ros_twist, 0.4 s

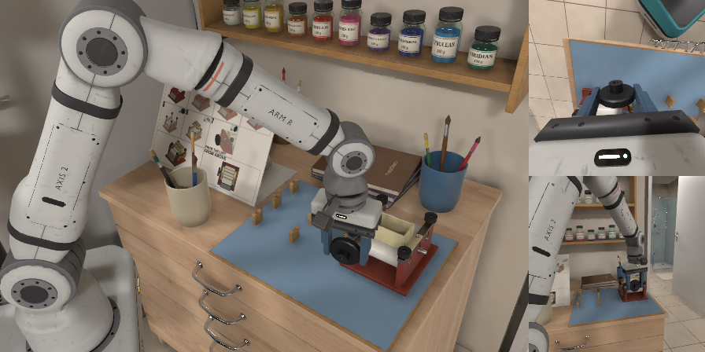R 565 -63 128, 3 2 -100, -72 69 -1, 58. Camera 295 -613 722, 19 80 -57, 96 -27 -7

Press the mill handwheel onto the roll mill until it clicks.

twist: {linear: {x: 0.168, y: -0.029, z: 0.113}, angular: {x: 0.21, y: -0.09, z: -1.52}}
gripper: {position: 0.048}
